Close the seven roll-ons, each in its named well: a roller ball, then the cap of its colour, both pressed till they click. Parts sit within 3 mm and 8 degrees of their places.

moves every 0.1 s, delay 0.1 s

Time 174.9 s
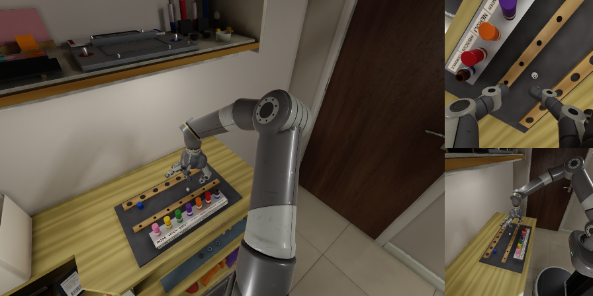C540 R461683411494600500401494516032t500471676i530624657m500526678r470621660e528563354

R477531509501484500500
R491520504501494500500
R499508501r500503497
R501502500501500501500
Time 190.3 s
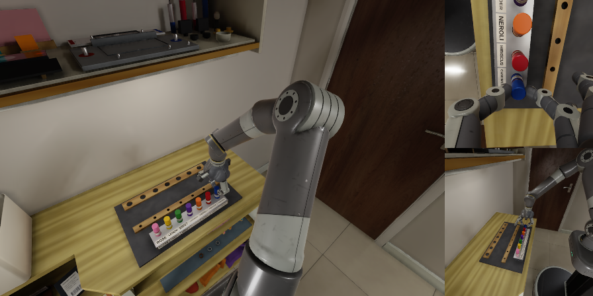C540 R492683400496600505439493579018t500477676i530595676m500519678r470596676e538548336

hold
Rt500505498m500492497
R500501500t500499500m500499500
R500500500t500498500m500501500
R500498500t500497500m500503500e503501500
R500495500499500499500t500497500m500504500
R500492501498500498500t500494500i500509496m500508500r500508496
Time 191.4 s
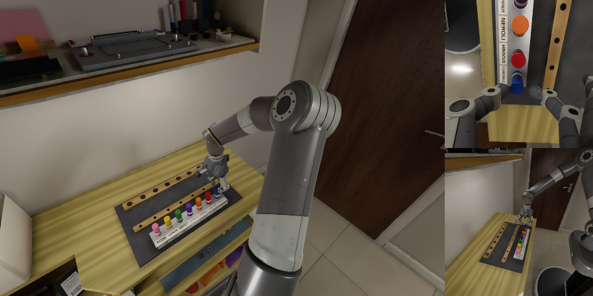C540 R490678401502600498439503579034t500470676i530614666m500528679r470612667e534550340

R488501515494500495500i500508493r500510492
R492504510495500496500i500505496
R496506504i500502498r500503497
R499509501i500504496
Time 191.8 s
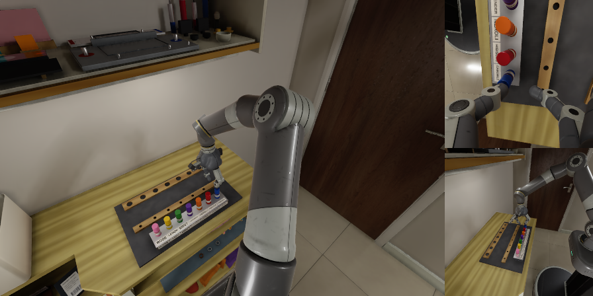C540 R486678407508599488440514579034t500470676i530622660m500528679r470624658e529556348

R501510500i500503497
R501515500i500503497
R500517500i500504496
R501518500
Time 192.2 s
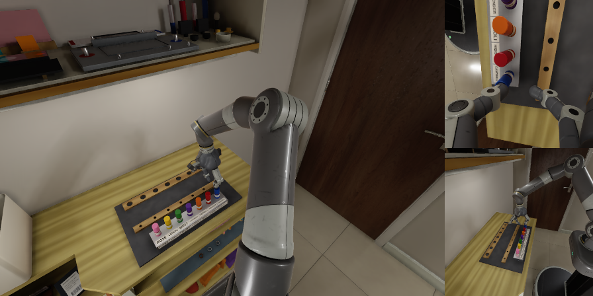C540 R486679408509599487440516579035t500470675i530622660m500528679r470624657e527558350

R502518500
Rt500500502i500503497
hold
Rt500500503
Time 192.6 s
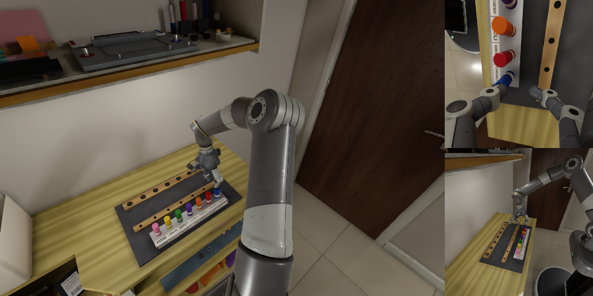C540 R486680408511598486440517578035t500470674i530622660m500528679r470624657e527558350

Rt500495503i500503497m500505499
R502511500t500484503m500514499
R502503499t500473502m500521500e511496494
R502487499t500472501i500503497m500518500e510489488
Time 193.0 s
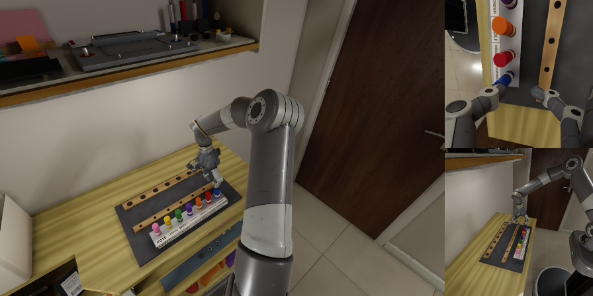C540 R486679407511598486440517578051t500462676i530621661m500536678r470624657e528558349

R504468499t500477499e507481481
R509455498503500502500t500495499m500504500e508476475
R519456497503500502500t500505499i500503497
R535460495503500503500t500508500
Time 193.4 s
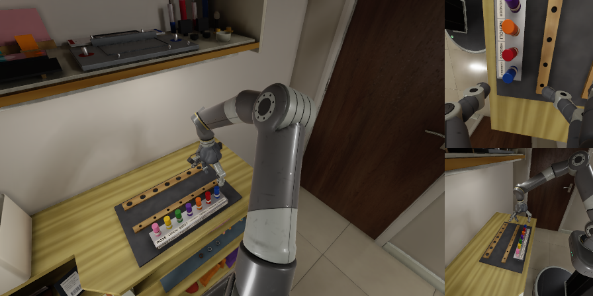C540 R489665406508599490440513579087t500440676i530619662m500550678r470624657e531548338

R550466493503500503500t500506500i500503497
R558478491504500504500i500506495
R559489492504500504500
R551497493503501503500i500505496
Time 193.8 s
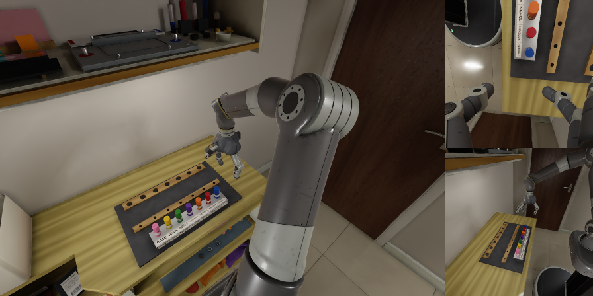C540 R514653403502600497439504579081t500447676i530622660m500550678r470624657e539539321

R539500494503501502500i500503497e514496482
R522500496
R509500499
hold
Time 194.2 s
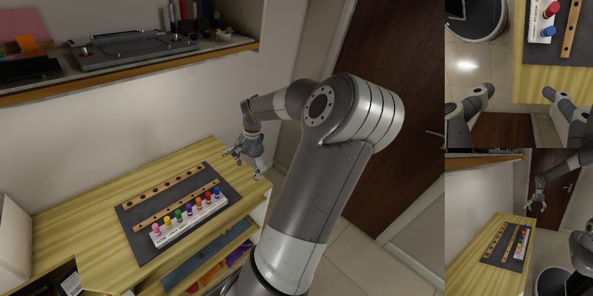C540 R525652401500600500440500580081t500447676i530624657m500550678r470624657e543537316

R500501500
hold
hold
hold
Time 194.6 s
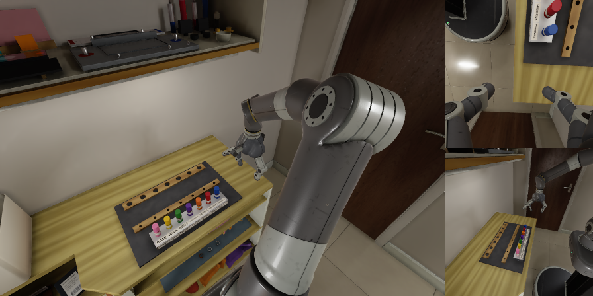C540 R525652401500600500440500580080t500447676i530625657m500550678r470624657e543537316

hold
hold
hold
hold
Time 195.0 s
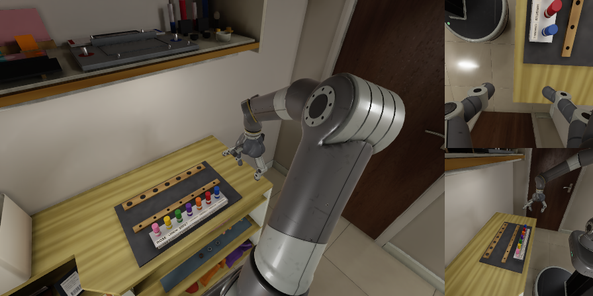C540 R525652401500600500440500580080t500447676i530625657m500550678r470624657e543537316

hold
hold
hold
hold
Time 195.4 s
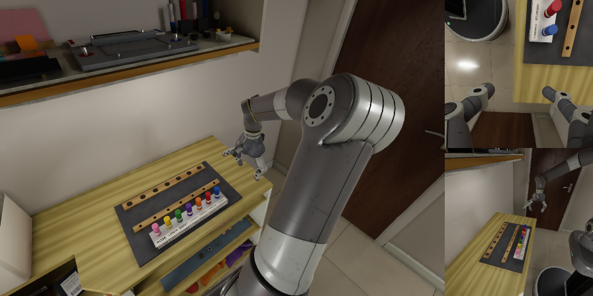C540 R525652401500600500440500580080t500447676i530625657m500550678r470624657e543537316

done
